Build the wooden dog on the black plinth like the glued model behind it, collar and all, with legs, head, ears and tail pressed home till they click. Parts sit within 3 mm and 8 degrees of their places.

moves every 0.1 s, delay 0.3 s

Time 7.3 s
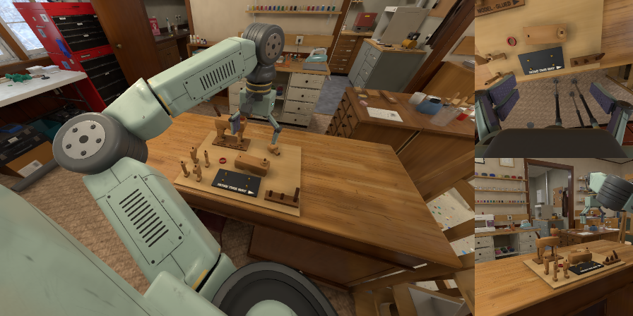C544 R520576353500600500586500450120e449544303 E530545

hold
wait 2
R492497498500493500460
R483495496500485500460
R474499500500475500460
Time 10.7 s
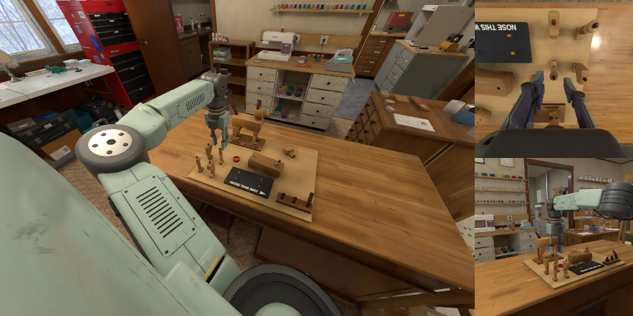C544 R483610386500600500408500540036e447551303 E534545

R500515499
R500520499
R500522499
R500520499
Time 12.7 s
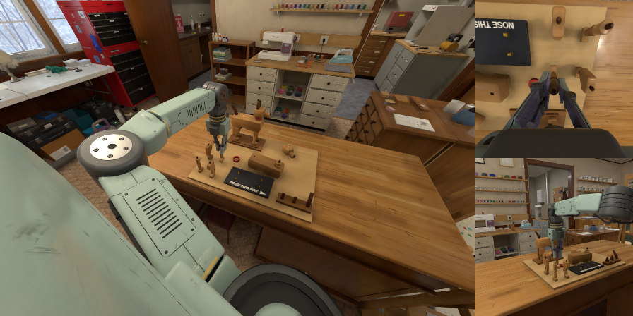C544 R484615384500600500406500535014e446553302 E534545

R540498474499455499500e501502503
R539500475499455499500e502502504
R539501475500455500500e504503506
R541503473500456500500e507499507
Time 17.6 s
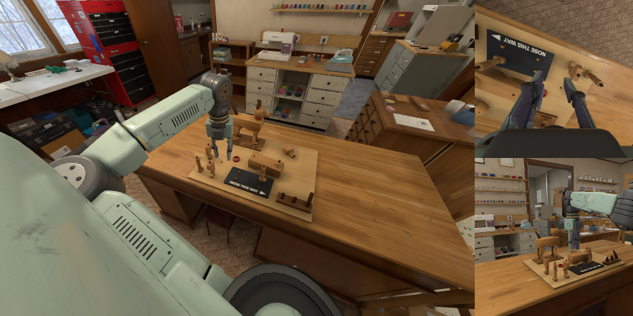C544 R485605363501600500401501514036e435558290 E534545

hold
hold
hold
R500507500
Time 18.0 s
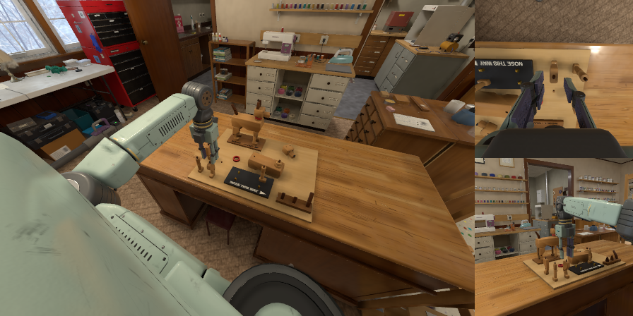C544 R473610365501600500408501539036e431564286 E534545

R500514500
R501520500
R501520499
R500519499
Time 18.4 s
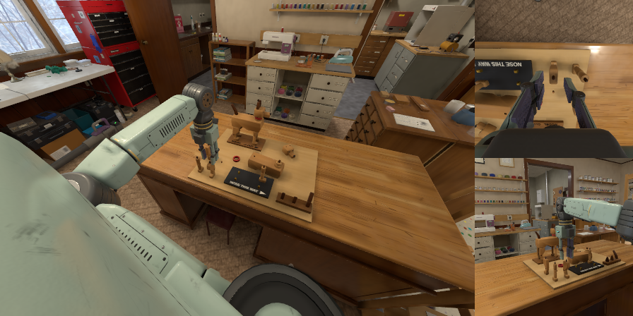C544 R473612365500600500408500539036e431564286 E534545

R500515500500501500464
R500509500
hold
hold
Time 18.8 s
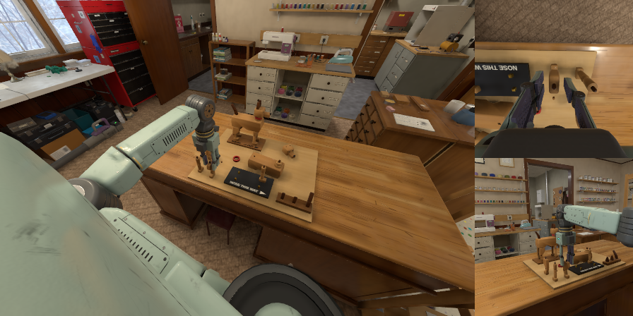C544 R473620365500600500408500539036e431568286 E534545

hold
hold
hold
hold
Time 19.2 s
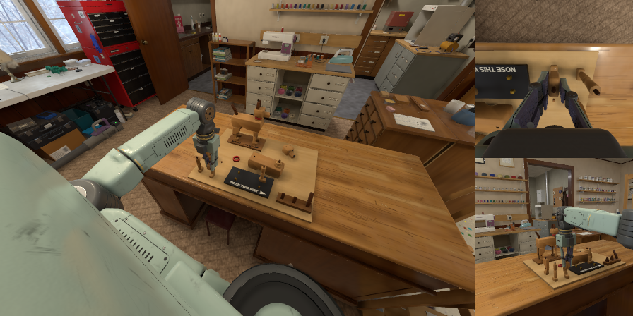C544 R473622365500600500408500540017e430569286 E534545

R500498500
R500491500
R501482500500498500500
R506476500500488501500
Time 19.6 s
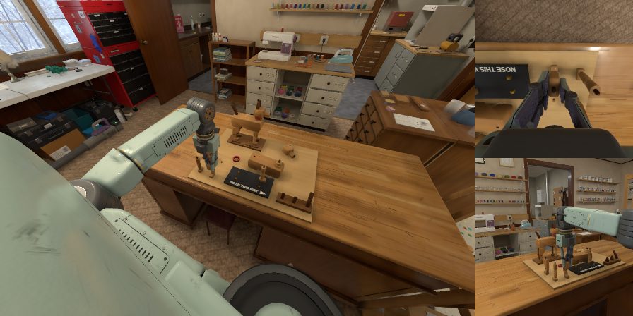C544 R473622365500600500408500540017e430569286 E534545

R513475501500476501500
R521481501500466500500
R526488501500460499500
R527494501500458500500
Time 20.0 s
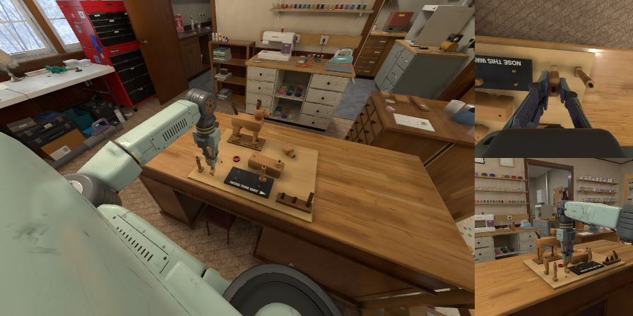C544 R475614365499600500404499528017e431565286 E534545

R526497501500458500500
R526500501500458500500
R526501501500458499500
R527503501500460499500
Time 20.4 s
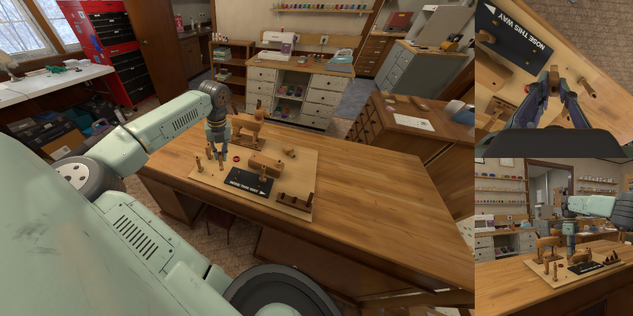C544 R486609365499600500404499471017e435559290 E534545

R527505501500463500500e511495513
R524508501500469500500
R518510501500478500500
R510506500500489500500
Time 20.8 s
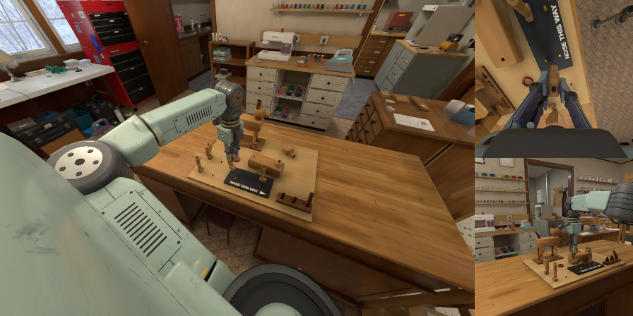C544 R497610365500600500438500422017e439554295 E534545

R504502500
hold
hold
hold
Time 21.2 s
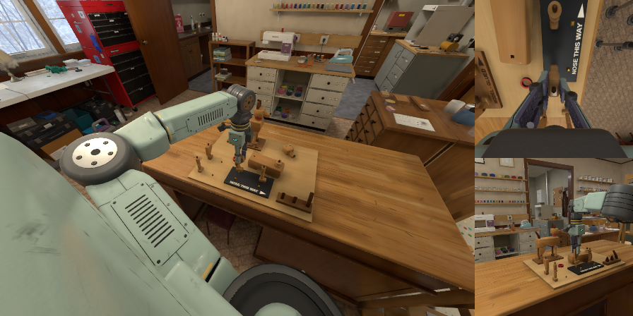C544 R504613366499600500461499408017e443553299 E534545

R500504500501501499500
R500508499
R499509499
R500507500
R500507500
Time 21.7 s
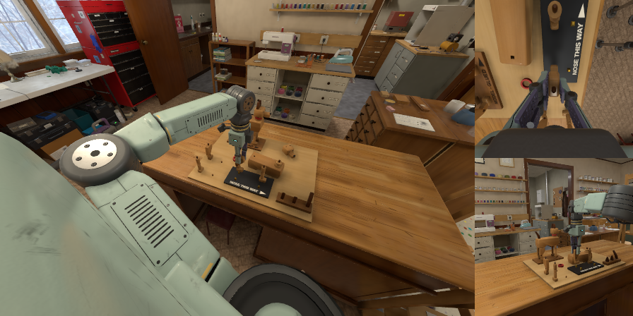C544 R504614366500600500460501408017e443553299 E534545

R500507500
R500507500
R500506500
R500506500
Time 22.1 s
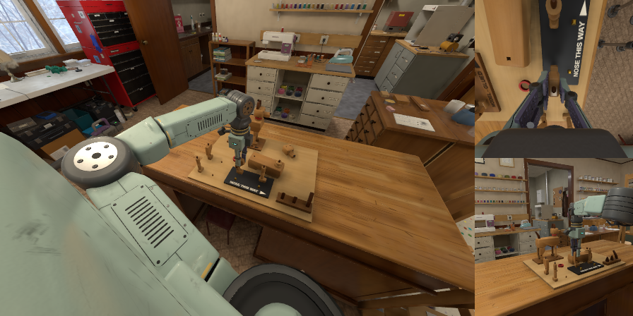C544 R504617365500600500460501408017e442555299 E534545

R500509500
hold
hold
R500504500
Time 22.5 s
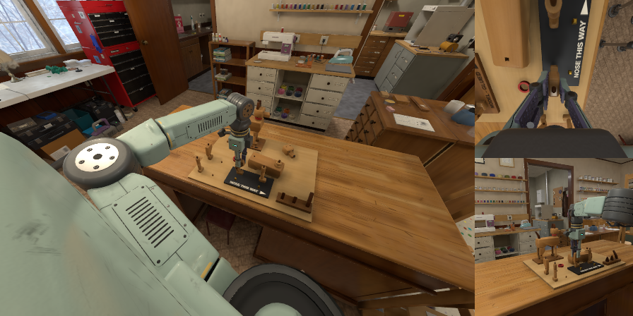C544 R504619366500600501460501408017e442556299 E534545

R500501500501500500510
R500500500501500500509
hold
R500499500
R500498500
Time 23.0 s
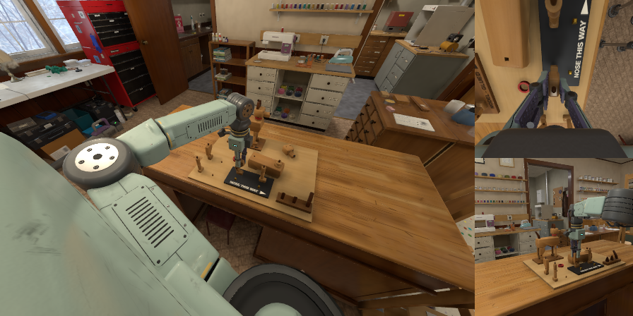C544 R504619365501600501460501408018e442556299 E534545

R500492500
R500484500
R500477500
R498473500500502500510
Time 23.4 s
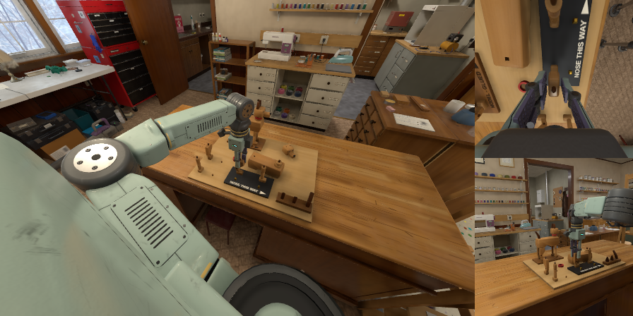C544 R504619365501600501460502408026e442556299 E534545

R489473501499509500500
R479476503499519500500
R469484505500530500500
R462493505500537500500
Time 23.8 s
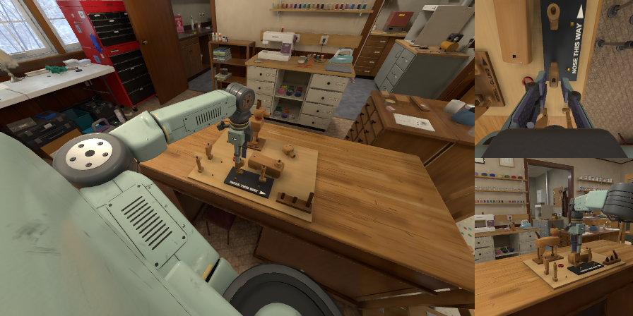C544 R503610365501600502459502409027e442551298 E534545

R459500505500542501500
R461503504500543501500
R462505504500545501500
R463506505500544501500
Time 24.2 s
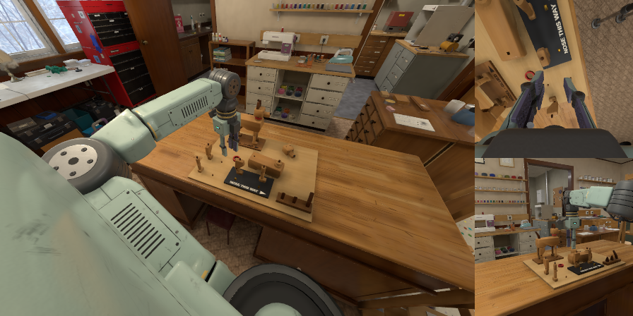C544 R491602367501600501426501432036e439553293 E534545

R460508506501544501500
R460510505501540501500
R465513504500531501500
R472514503500521501500
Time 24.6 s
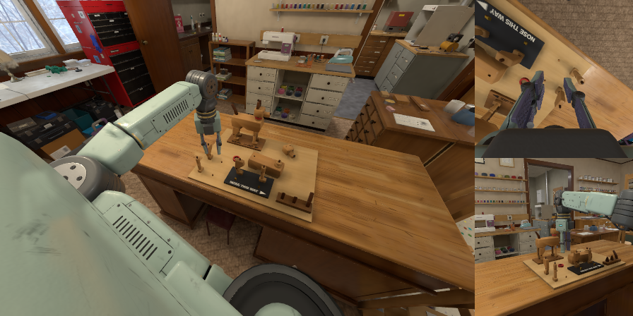C544 R475604369501600500400501491036e435559290 E534545

R486509502500511500500
hold
hold
R500506500
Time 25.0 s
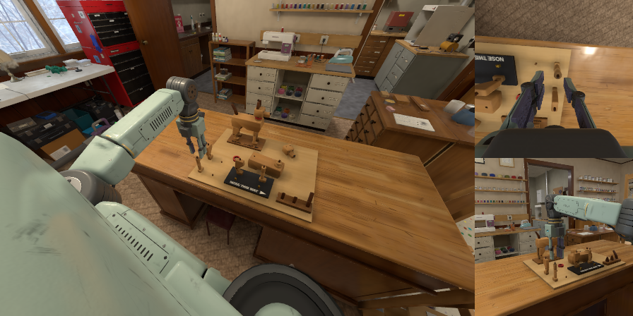C544 R460609371500600500407500536036e432564286 E534545

R500514500500500501500
R500520500
R501522500
R501520500
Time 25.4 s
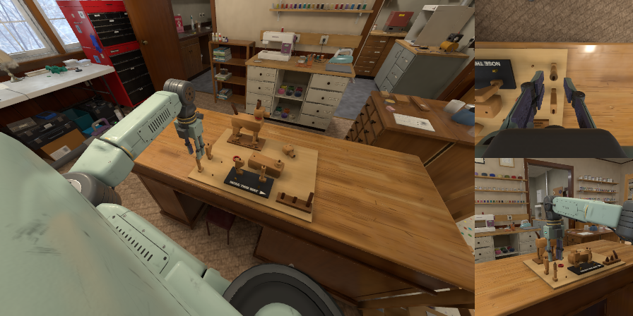C544 R458612371500600500408500539036e431565286 E534545

R500516500500500500464
R500509500
hold
hold
